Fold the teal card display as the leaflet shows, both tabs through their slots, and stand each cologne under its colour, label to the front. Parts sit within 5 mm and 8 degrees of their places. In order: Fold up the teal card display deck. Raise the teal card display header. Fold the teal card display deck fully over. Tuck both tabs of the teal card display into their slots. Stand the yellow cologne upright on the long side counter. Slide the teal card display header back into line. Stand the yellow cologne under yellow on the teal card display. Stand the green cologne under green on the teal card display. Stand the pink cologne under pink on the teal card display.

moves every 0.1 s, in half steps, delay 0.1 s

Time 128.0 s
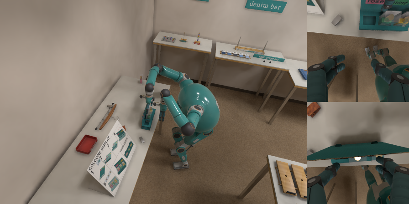C542 R504783551501600502525497597087t500447645i512552647m488551647e521727622 L531771513500600500523500597061t500540646i512462647m488462647e570739454

R485462590500550500500e506470584
R481486605500556500500e507480596
R481496605500558500500
R483500605500560500500
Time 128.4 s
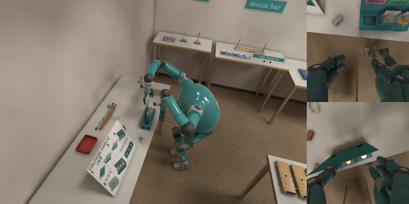C542 R501773568502600501555498584089t500447645i512552647m488552647e524720638 L531771513500600500523500597061t500540646i512462647m488462647e570739454

R483500605502560500500
R483502607502560500500
R483502605502558500500
R483502601502556502500e520516581
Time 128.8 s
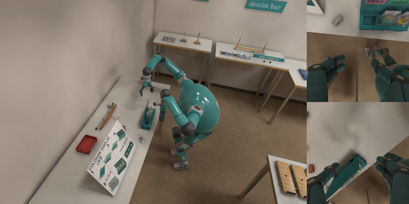C542 R498774591502600500586498551089t500446645i512552647m488552647e528719658 L531771513500600500523500597061t500540646i512462647m488462647e570739454

R483504597502554502500e520520575
R483508593500552500500e526516569
R485512588500550500500e530512561
R487512586502548500500
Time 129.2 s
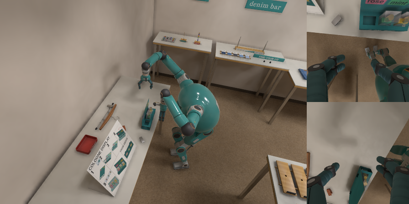C542 R494775613502600499599499512089t500446645i512552647m488552647e533722676 L531771513500600500523500597061t500540646i512462647m488462647e570739454

R487510586502548500500
R485510586500548500500e526528553
R485512588502550502500e524532551
R485512586502550500500e525528545
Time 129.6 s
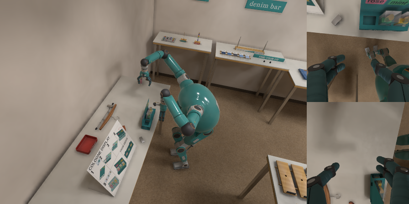C542 R491777632501600499597498475089t500446645i512552647m488552647e539727688 L531771513500600500523500597061t500540646i512462647m488462647e570739454

R485510586500548500500e529520539
R485512588502548500500
R487510586502548502500
R485512586502550500500
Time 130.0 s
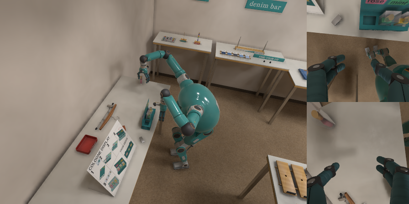C542 R488780651501600499581499441089t500446645i512552647m488552647e545732697 L531771513500600500523500597061t500540646i512462647m488462647e570739454

R485512586502550500500
R487510586502548500500
R487510586502548502500
R485512586500548502500
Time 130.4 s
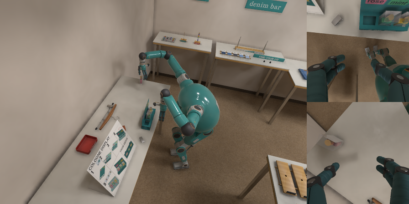C542 R485782670501600500554499416089t500446645i512552647m488552647e550737703 L531771513500600500523500597061t500540646i512462647m488462647e570739454

R485512586500548500500
R484510584502548500500e508504506
R486510576502544500500
R490506556502532500500
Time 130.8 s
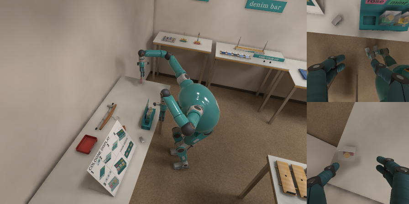C542 R481785689500600499520499402089t500446645i512552647m488552647e553739706 L531771513500600500523500597061t500540646i512462647m488462647e570739454

R495504534502520500500
R498502514
hold
R500500500
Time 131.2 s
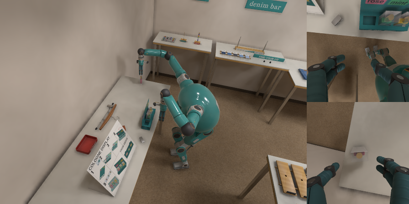C542 R480786698500600500502500400089t500446645i512552647m488552647e553740706 L531771513500600500523500597061t500540646i512462647m488462647e570739454

hold
hold
R502510498500498500500t500503500i500498500m500498500
R504520496t500505500i500499500
R504532494500496500500t500508500i500496500m500496500
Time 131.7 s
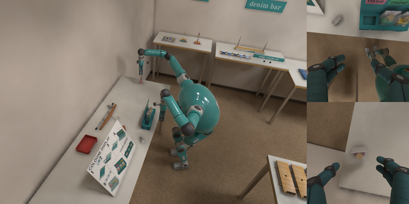C542 R480787698500600500504500400087t500448645i512552647m488552647e553740706 L531771513500600500523500597061t500540646i512462647m488462647e570739454

R504540494500494500500t500503500i500496500m500495500
R504542498t500501500i500496500m500495500
R502536500t500501500i500496500m500497500
R502530500t500501500i500498500m500498500
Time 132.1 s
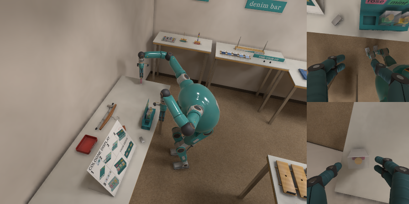C542 R481796697500600500506500400078t500452645i512548647m488547647e554742708 L531771513500600500523500597061t500540646i512462647m488462647e570739454

R500524498i500498500
R500512500i500498500m500497500
Rt500505500i500494500m500494500
Rt500501500i500500499m500501500
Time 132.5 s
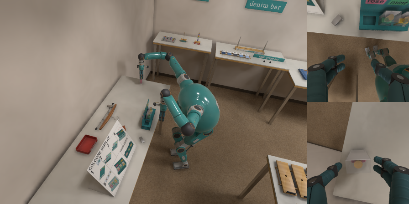C542 R481799697500600500506500400075t500453645i512545647m488544647e554744708 L531771513500600500523500597061t500540646i512462647m488462647e570739454

Rt500502500i500497500m500497500
Rt500505500i500495500m500495500
Rt500505500i500495500m500495500
Rt500505500i500495500m500495500
Rt500505500i500495500m500495500
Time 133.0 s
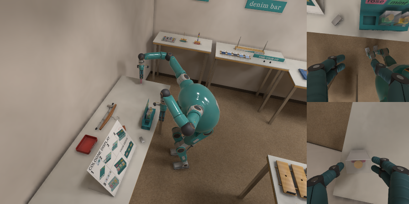C542 R481799697500600500506500400064t500459645i512540647m488539647e555744708 L531771513500600500523500597061t500540646i512462647m488462647e570739454

Rt500505500i500495500m500495500
Rt500505500i500495500m500495500
Rt500501500i500499500m500499500
Rt500504499i500497499m500497499
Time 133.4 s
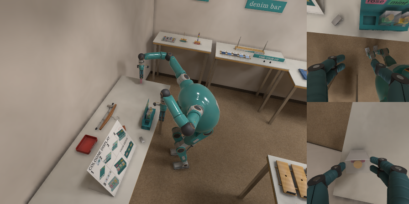C542 R481799697500600500506500400055t500463645i512535646m488535647e555744708 L531771513500600500523500597061t500540646i512462647m488462647e570739454

Rt500508499i500494499m500494499
Rt500511498i500492499m500492499
hold
Rt500511498i500491499m500491499
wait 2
R500486500 L506502490500496500500
R500468498 L511502476500492500500
R502446490500496500500 L521504453500486500500
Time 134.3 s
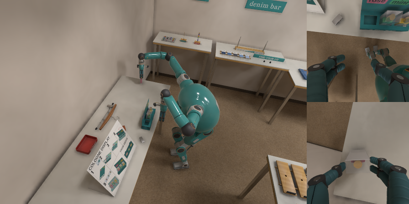C542 R481798697500600500506500400054t500464645i512535647m488535647e555743708 L532771512500600500521500598061t500540646i512462647m488462647e570739454

R503432478500488500500 L530506437500482500500
R509436450500474498500e492476486 L534508429500478500500
R512450422498458496500e487474482 L534508427500478500500
R513460406498450496500e483474478 L534508425500478500500
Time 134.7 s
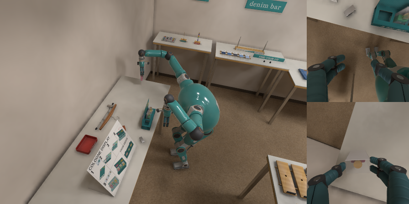C542 R482785689501600500520500402054t500464645i512535647m488535647e553740706 L538773498500600500507500600061t500540646i512462647m488462647e584743448

R515464400500448496500 L534508425500478500500
R517464399500446496500 L534508427500478500500
R517466399500446494500 L534508427500478500500
R515466400500446494500 L534508429500478500500
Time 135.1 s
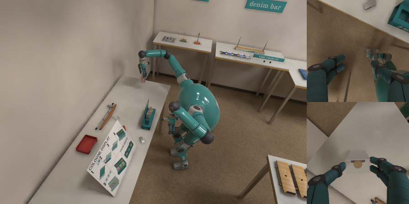C542 R486777667504600501557499418054t500464645i512535647m488535647e549735701 L546774482499600500490500599061t500540646i512462647m488462647e602747446

R515464400500446496500 L530508433500478498500
R517464397500446496500e468464449 L523506449500484500500
R517466399502448496500e468462443 L515502468500490500500e532498507
R515466400502448496500e466466439 L508500484e516494506
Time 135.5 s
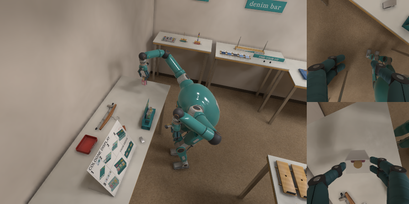C542 R489769645506600504585497448054t500464645i512535647m488535647e542728692 L552776469500600501476499597061t500540646i512462647m488462647e615750447

R515466402502448496500e468472435
R515466400502446496500e470472429 L498500500498500500500
R517464397502446498500 L500500500
R517464397502446498500
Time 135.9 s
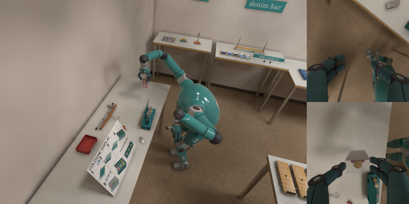C542 R493762623506599509599495485054t500464645i512535647m488535647e535721677 L552776468500600500475500597061t500540646i512462647m488462647e617750447

R517466397504446498500
R517470397504446498500
R517472397502446498500e487480410
R517480397502446500500
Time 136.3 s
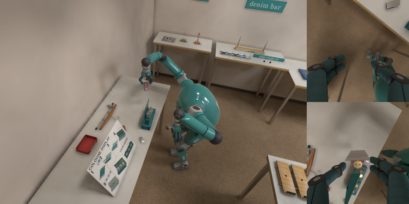C542 R497755601503599514596493526054t500464645i512535647m488535647e529717658 L553776468500600500475500597061t500540646i512462647m488462647e617750447

R519486395504444500500
R517494395504444500500
R517498393504444502500
R519500395504444502500
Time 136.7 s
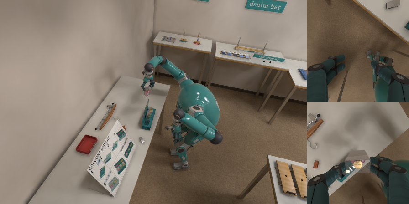C542 R500752578497599517577492563054t500464645i512535647m488535647e528715637 L553776468500600500475500597061t500540646i512462647m488462647e617749447

R521498393502442502500
R519500395502444502500
R517506395502446502500
R517520397502452502500
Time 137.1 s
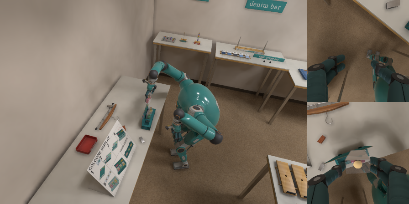C542 R504752555488598517544490589054t500464645i512535647m488535647e530717616 L553776468500600499475501597061t500540646i512462647m488462647e617749447

R517536403502462502500
R516556416500476502500
R510574432498490502500
R505582452e499534470
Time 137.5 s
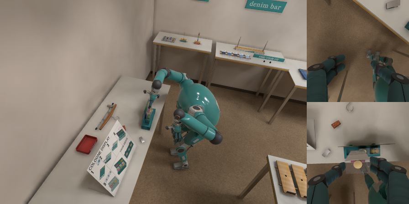C542 R508762535484598514521489597054t500464645i512535647m488535647e536723597 L553776467500600500475500597061t500540646i512462647m488462647e617749447

R501582470e492530484
R490572488
R480562501
R482544505
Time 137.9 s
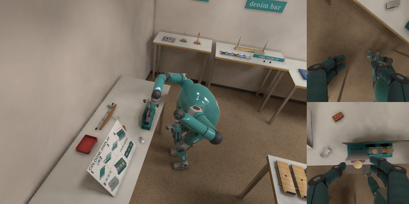C542 R506779529483598514521490597054t500464645i512535647m488535647e534731592 L553776468500600500475500597061t500540646i512462647m488462647e617750447

R492532502
R500516500
hold
hold
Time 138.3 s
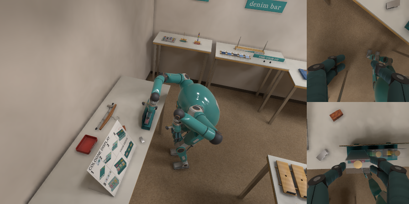C542 R505785529483598514521490597054t500464645i512535647m488535647e531734594 L553776468500600500475500597061t500540646i512462647m488462647e617750447

hold
R498504502
R498508504500498500500
R500510502
R500510500
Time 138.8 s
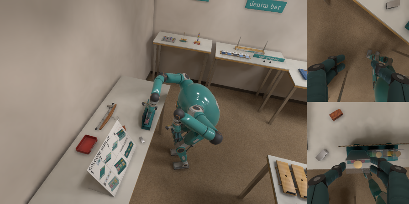C542 R504786530483598514520490597054t500464645i512535647m488535647e530734594 L553776468500600500475500597061t500540646i512462647m488462647e617750447

R502508498
R502506498
R504504496
R504502496
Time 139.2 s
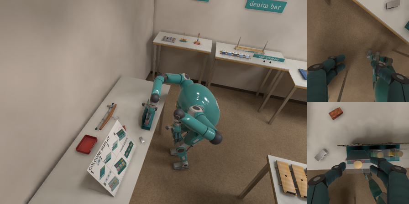C542 R505788529483598514520490597054t500464645i512535647m488535647e530735594 L553776468500600500475500597061t500540646i512462647m488462647e617750447

R504500496
R504502496
R500504500498500498500
R496508504496500496500
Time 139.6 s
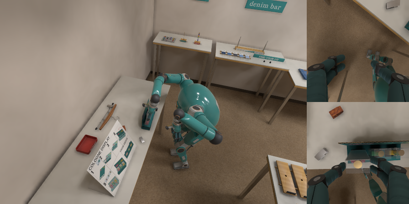C542 R505789529483598514520490597054t500464645i512535647m488535647e530735594 L553776468500600500475500597061t500540646i512462647m488462647e617750447

R496506504496500496500
hold
hold
hold
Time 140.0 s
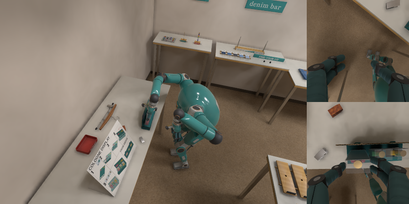C542 R505790529485598512520492598054t500464645i512535647m488535647e529736595 L553776468500600500475500597061t500540646i512462647m488462647e617750447

R496502502496502496500
R490506506494502490500
R484512510492500488500
R480514511492500486500
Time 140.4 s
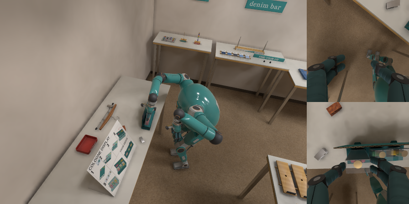C542 R504791530490599509521493598054t500464645i512535647m488535647e527737597 L553776468500600500475500597061t500540646i512462647m488462647e617750447

R482518509494502484500
R488520506496502486500
R494522504498500492500
R498520502
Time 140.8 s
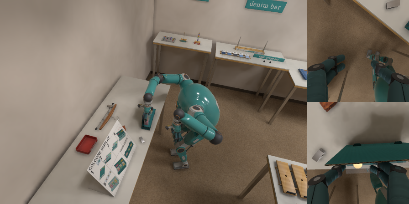C542 R501795532500600505521496598054t500464645i512535647m488535647e523741600 L553776468500600500475500597061t500540646i512462647m488462647e617750447

R500518502
R500514502
hold
R500502500
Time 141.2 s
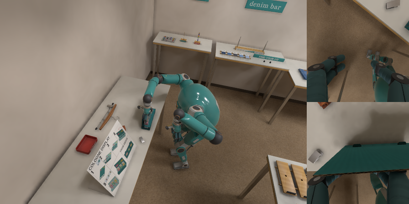C542 R501798532500600504521496598053t500464645i512535647m488535647e522743601 L553776468500600500475500597061t500540646i512462647m488462647e617750447

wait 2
R498502498t500505499i500496499m500496499
R498500494t500499500i500499500m500499500
Rt500498500i500501500m500501500
Rt500497500i500503500m500503500
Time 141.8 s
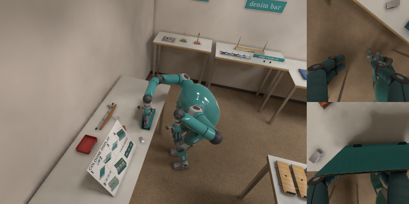C542 R500798532500600505521495598056t500463645i512536647m488536647e522743600 L553776468500600500475500597061t500540646i512462647m488462647e617750447

hold
Rt500498500i500502500m500502500
hold
R500490500
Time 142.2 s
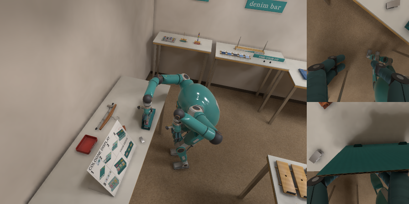C542 R500798531500600505521496598061t500461645i512539647m488539647e522744600 L553776468500600500475500597061t500540646i512462647m488462647e617750447

R502476500498500500500
R512458498496500500500
R524444497496500500500
R538436493
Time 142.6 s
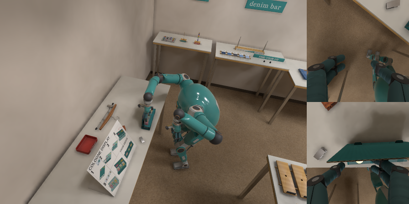C542 R502792531500600503521497598061t500461645i512539647m488539647e523741601 L553776468500600500475500597061t500540646i512462647m488462647e617750447

R550432489498500500500
R554430488498500500500
R552432488
R540448493498500500500
